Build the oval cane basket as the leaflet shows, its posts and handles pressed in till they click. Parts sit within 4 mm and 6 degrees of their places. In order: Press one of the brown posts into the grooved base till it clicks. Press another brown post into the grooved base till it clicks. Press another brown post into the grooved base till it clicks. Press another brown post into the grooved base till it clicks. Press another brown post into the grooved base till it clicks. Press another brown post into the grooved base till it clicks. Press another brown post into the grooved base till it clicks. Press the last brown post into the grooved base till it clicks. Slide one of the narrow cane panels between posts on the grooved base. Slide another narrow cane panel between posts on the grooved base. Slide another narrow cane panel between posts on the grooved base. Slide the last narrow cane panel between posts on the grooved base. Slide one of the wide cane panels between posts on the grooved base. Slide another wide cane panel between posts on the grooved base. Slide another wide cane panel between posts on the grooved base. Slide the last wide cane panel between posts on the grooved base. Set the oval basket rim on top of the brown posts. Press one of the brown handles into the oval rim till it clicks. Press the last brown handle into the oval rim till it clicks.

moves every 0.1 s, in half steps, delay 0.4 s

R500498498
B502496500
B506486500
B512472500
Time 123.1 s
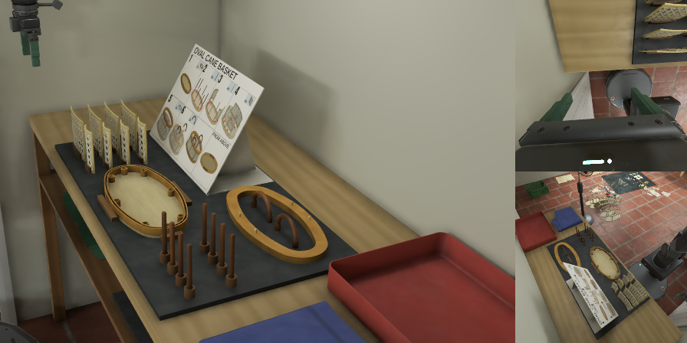C526 R344648728500600500549500413110e313561646

B518460500
B522452501
B523449501
B523450500
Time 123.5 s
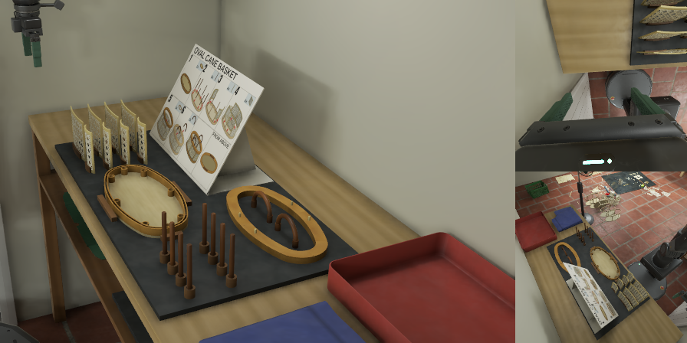C526 R347648726500600499549499413110e315561644

B521455500
B516464500
R498500500 B511476500
B505489500
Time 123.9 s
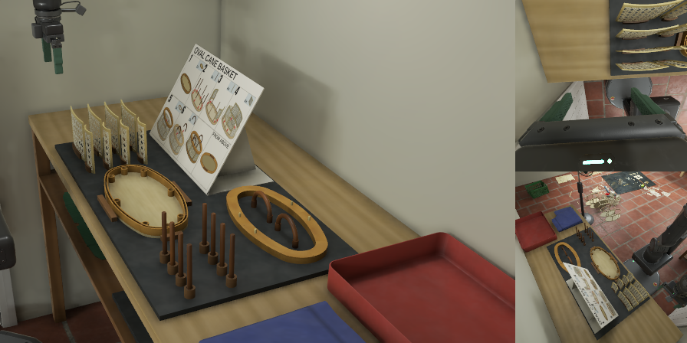C526 R367648711500600500549500413110e333561631

hold
hold
hold
hold
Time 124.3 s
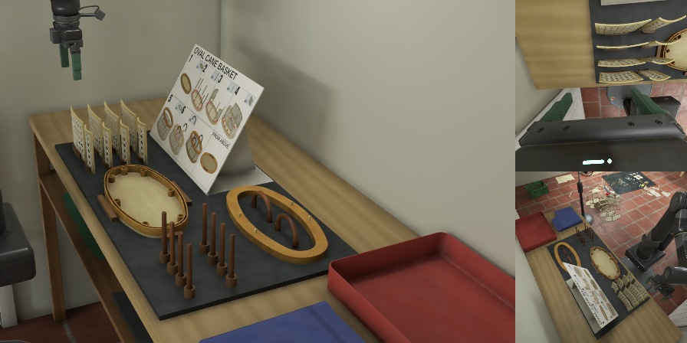C526 R380648702500600500549500413110e347561621

R511484483500500500460
R527472464500500500460
R549480433500500500460
R569498409
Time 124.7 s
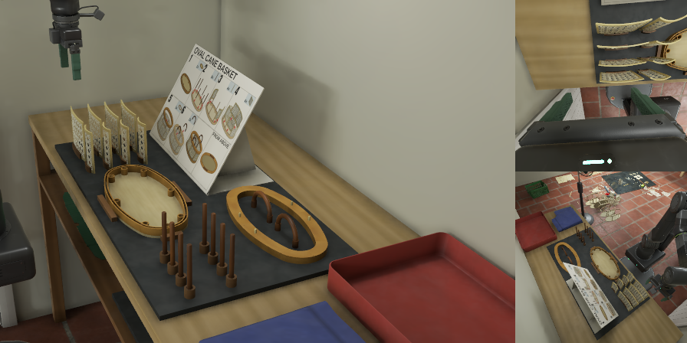C526 R379648703500600500549500413110e348561620

R576510399500500500460
R576512397500502500460
R576512397500502498471
R578512397
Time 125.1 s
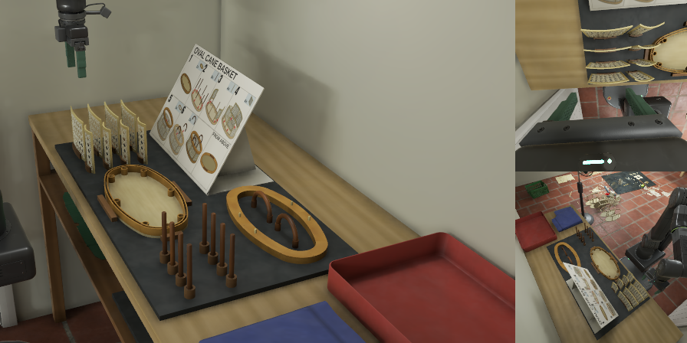C526 R387645692500600500549500413080e348560614

R578514397498500500500
R578514397
R578514399
R576514399
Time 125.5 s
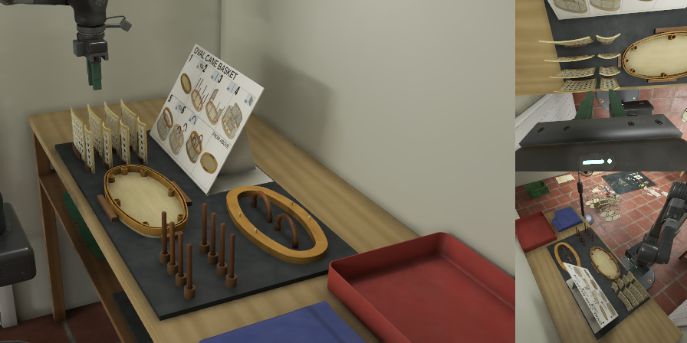C526 R404647670500600501548501412029e347558604

R576514397498502498500
R578512397
R578512397
R578514397
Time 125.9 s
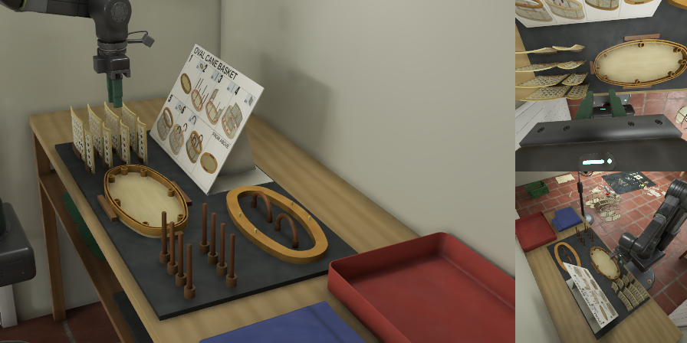C526 R421650648499600501548501412029e348558601

R578514399
R578514399
R578514397
R578514397498502500500
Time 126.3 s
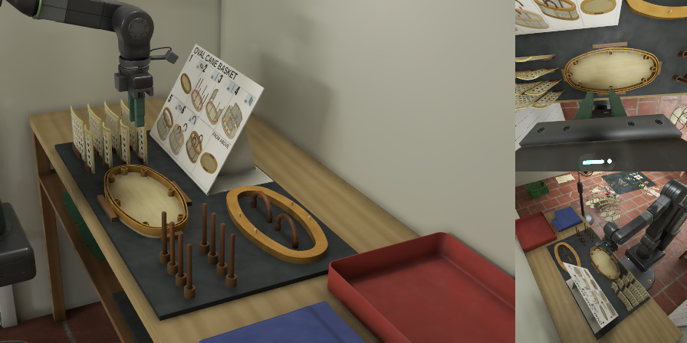C526 R438653625499600501547501412029e354559602

R578512399
R578512399
R576514399
R576516399
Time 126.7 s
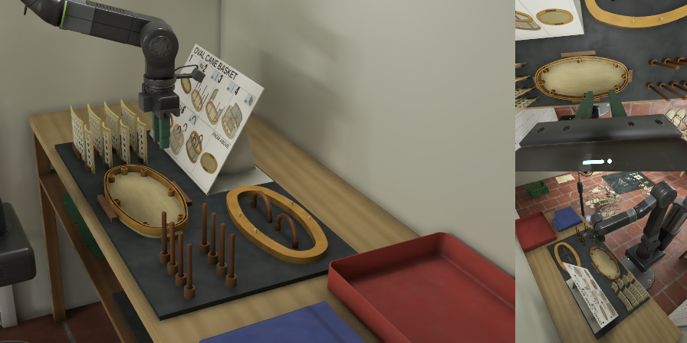C526 R455656603499600501547501412029e368561602

R569518409
R558520424
R533526454
R511528483
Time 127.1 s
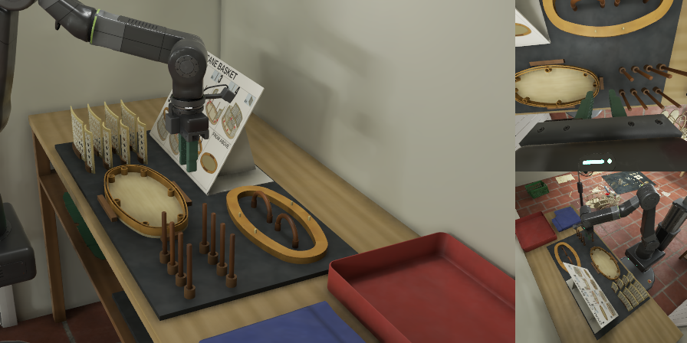C526 R472659581499600501547501412029e385566597

R502516498
R500504500
hold
hold
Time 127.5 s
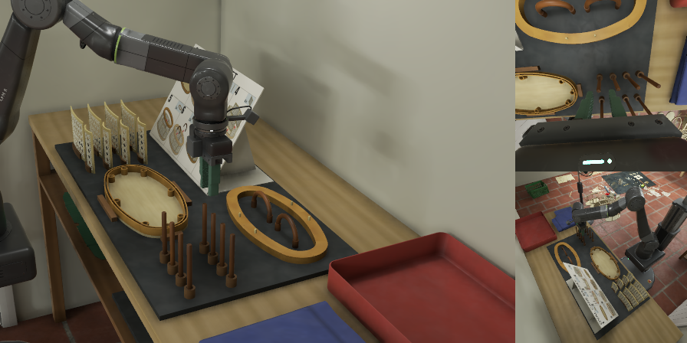C526 R482665567499600500547501412029e399573591

hold
hold
R496498502
R494496504
hold
R496498502
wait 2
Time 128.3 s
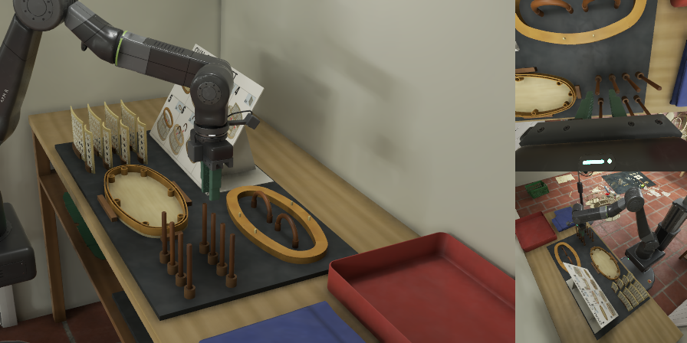C526 R483666567499600500547500412029e400574591

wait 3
R488516503
R479540506500502498500
R486564505
R494582502
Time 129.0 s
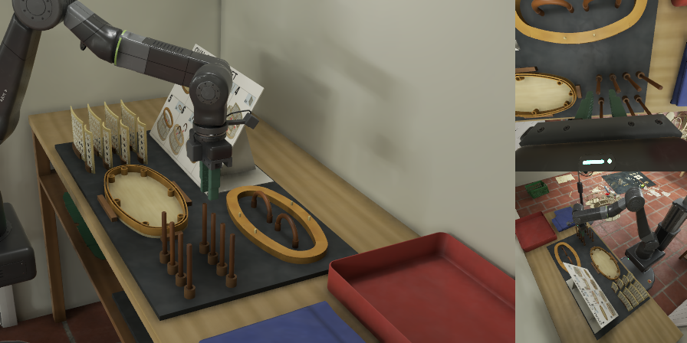C526 R482666567499600500547500412029e399574591

R496582502
R498566502
R498546502
R496530500
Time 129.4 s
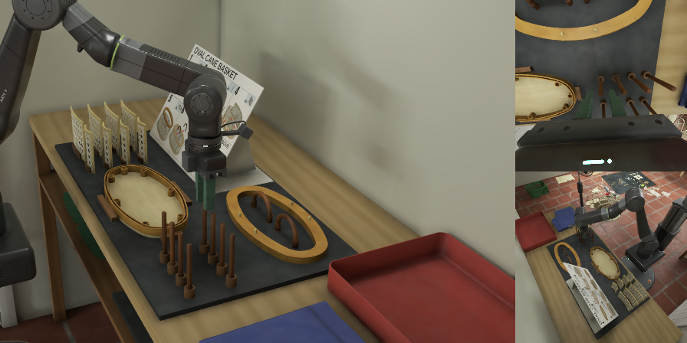C526 R480675568500600500546500411029e400574591

R496514500
hold
hold
hold
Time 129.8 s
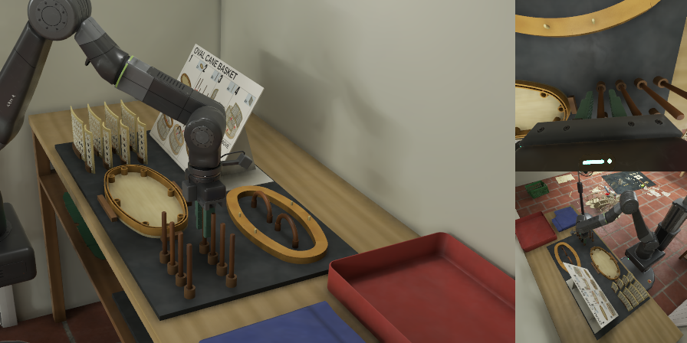C526 R480690568500600500546500411029e407579591

hold
R498498502500500500472
hold
hold
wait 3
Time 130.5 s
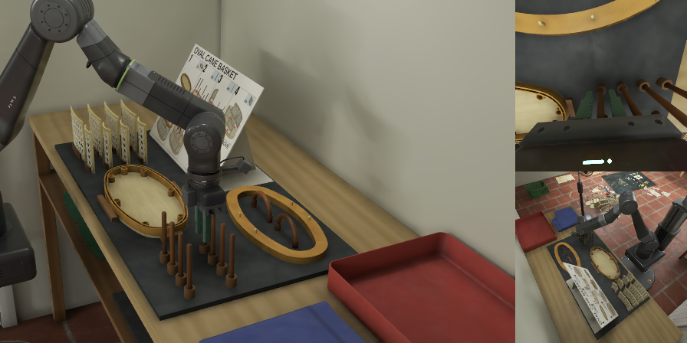C526 R480692568500600500546500411029e408579590

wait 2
R498470500
R494446506
R471448538
R450464573
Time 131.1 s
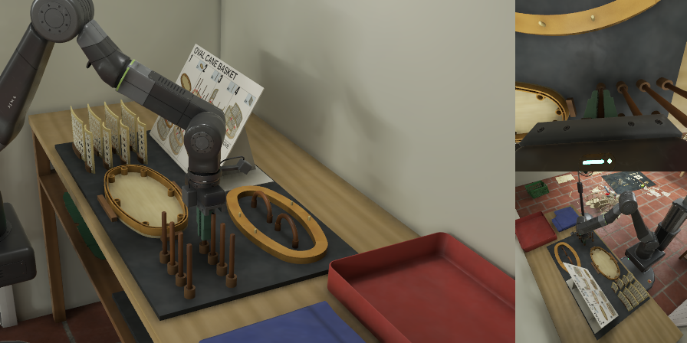C526 R480692568500600500546500411009e408579590

R437478594
R430490601
R430496603
R430496603
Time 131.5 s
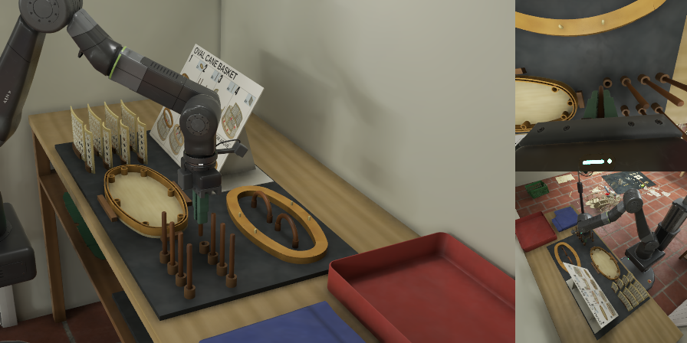C526 R476683573500600500546500411009e402575592

R430496603
R430496603
R430496603
R430496603
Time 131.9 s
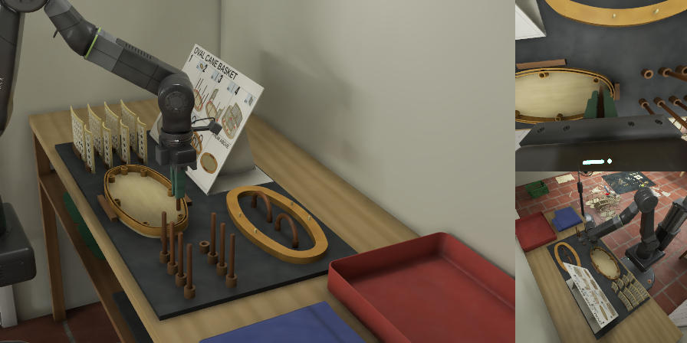C526 R461681596500600500546499411009e388568601

R430496603
R430496605
R430496605
R432498601
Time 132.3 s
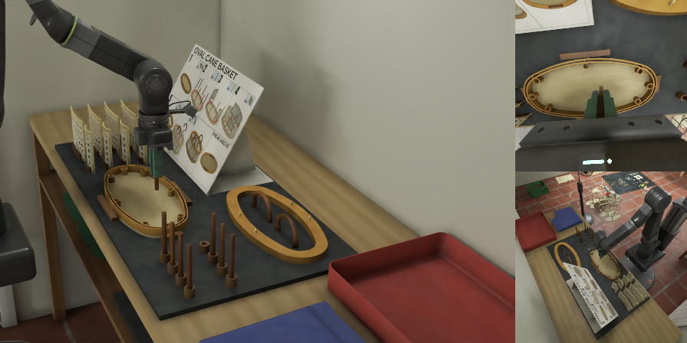C526 R446680618500600499546499411009e376564608

R439502592
R450508577
R470518548
R488524521
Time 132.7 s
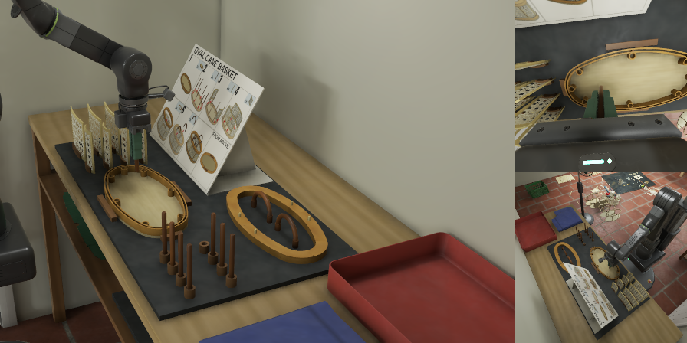C526 R430680641500600499546499411009e366562612

R498518506
hold
hold
hold
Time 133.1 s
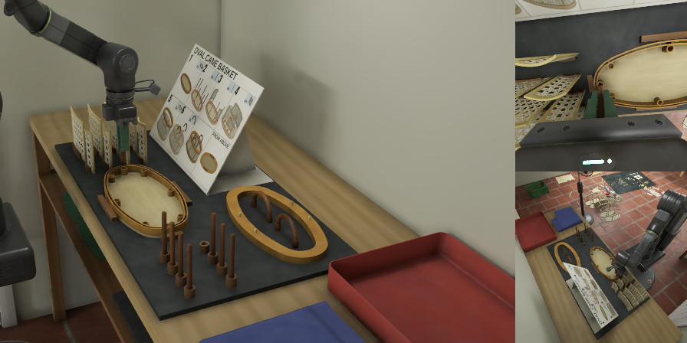C526 R421683655500600500546500411009e363562617

hold
hold
R500500496
hold
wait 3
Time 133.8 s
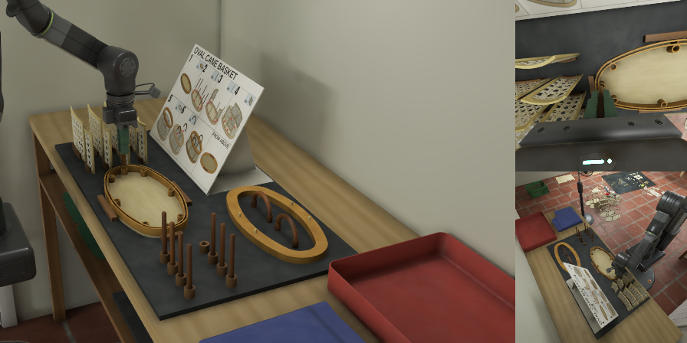C526 R421684656500600500546500411009e364563619

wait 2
R500510498
R498522498
R498528498
R498530498
R500528500
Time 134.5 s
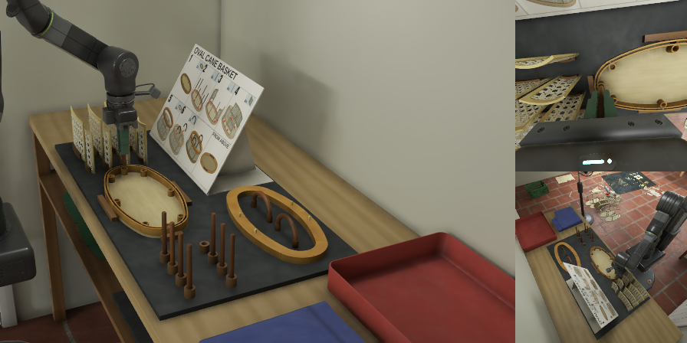C526 R421685655500600500546500411009e365563619

R500522500
R500524498
hold
hold
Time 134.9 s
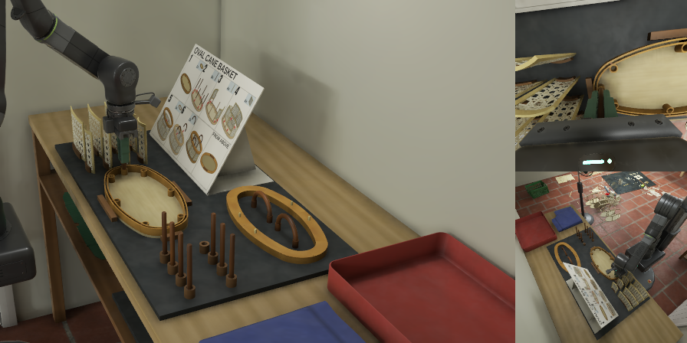C526 R421691655500600500546500411009e368564622

R500518500500500500519
R500512500
R500508500
R500502500
R500492498
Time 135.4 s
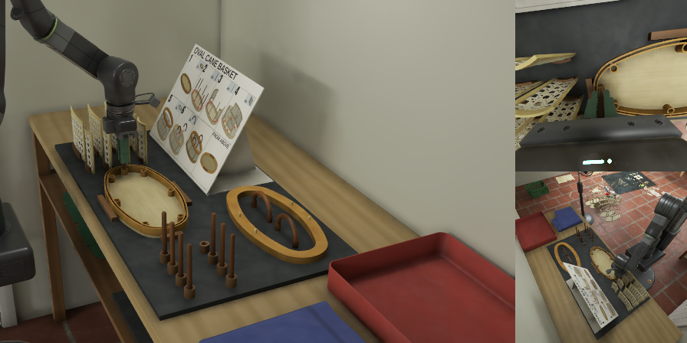C526 R421691655500600500546500411009e368564622

R500486498
R498464498
R498438500
R500406500
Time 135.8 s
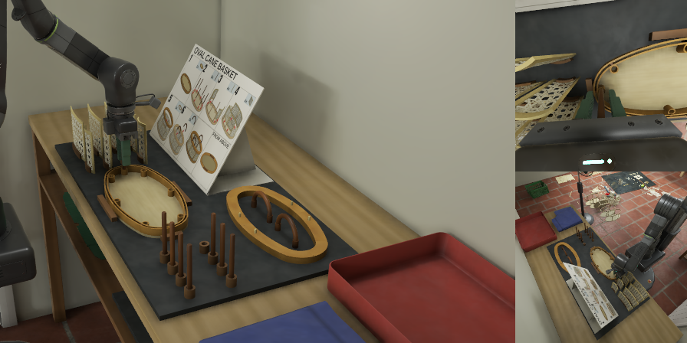C526 R421691655500600500546500411028e368564622

R503386492
R511390465
R523412436
R537452408
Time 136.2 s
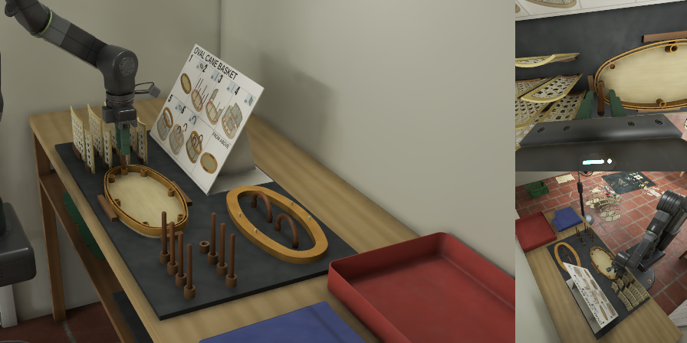C526 R421681655500600500546500411028e364562618

R544486389
R545504381
R547508381
R547508381
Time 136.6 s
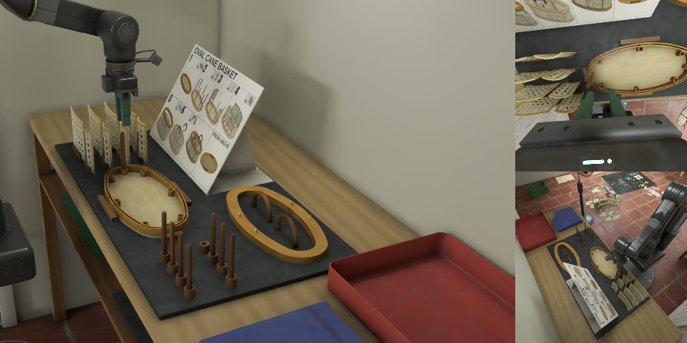C526 R425659645500600501546501411028e354559605

R547508379
R547510379
R547510379
R547510379
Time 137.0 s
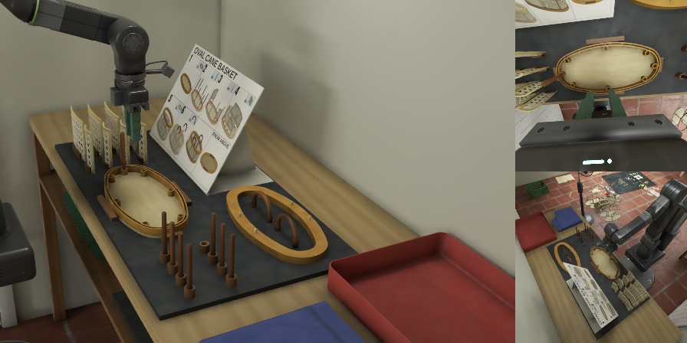C526 R435660620500600501546501411028e354559602

R545508379
R545508381
R545510383
R542514393
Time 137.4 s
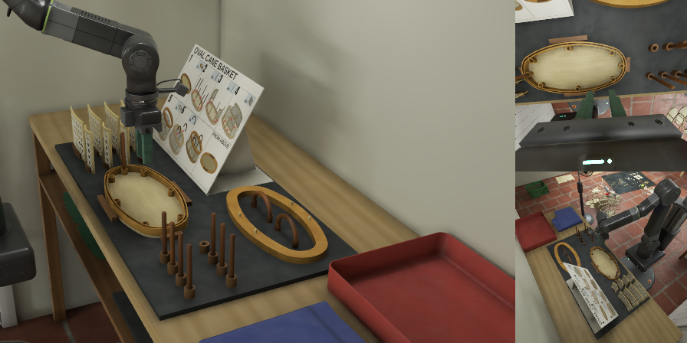C526 R446661593500600501546501411028e362560599

R535518408
R522526443
R508530477
R500518494
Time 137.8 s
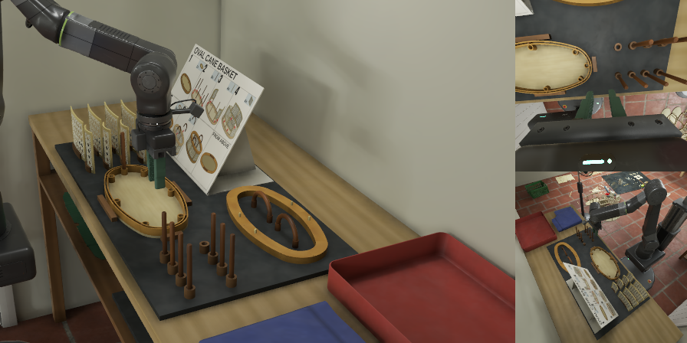C526 R456663568500600501546501411028e375563593

hold
R498500502
hold
hold
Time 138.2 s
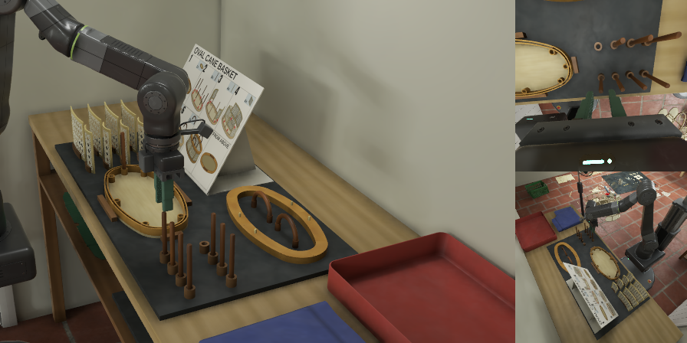C526 R460668557500600501546501411028e384566588

hold
hold
R498500504
hold
R498498502
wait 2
R498530502
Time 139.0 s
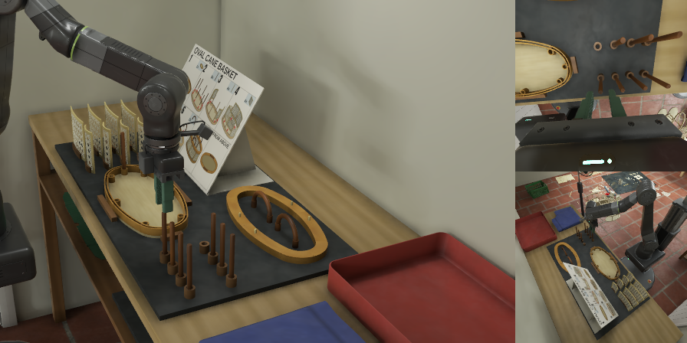C526 R460669557500600501546500411028e384567588

R498562502
R498584502
R498586502
R498570502
R498544502
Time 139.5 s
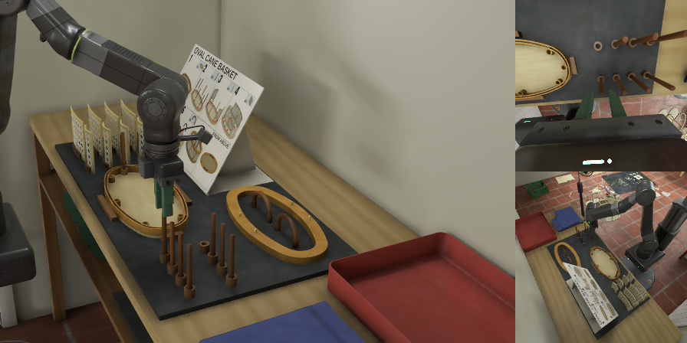C526 R460674557500600501546501411028e385567588

R498520502
hold
R498498500
hold
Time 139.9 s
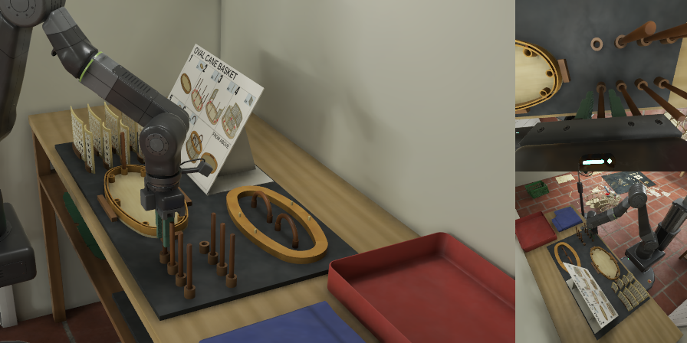C526 R460690558500600501546501411028e395572586

hold
hold
R498498502498498500472
hold
R498498502500500500500
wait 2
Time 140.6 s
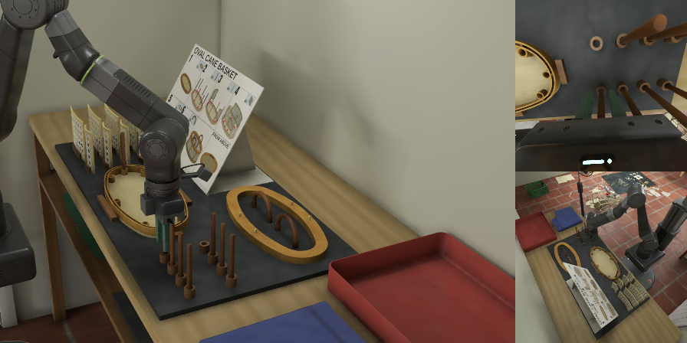C526 R460692557500600501546500411028e396572586

hold
hold
hold
R498472502
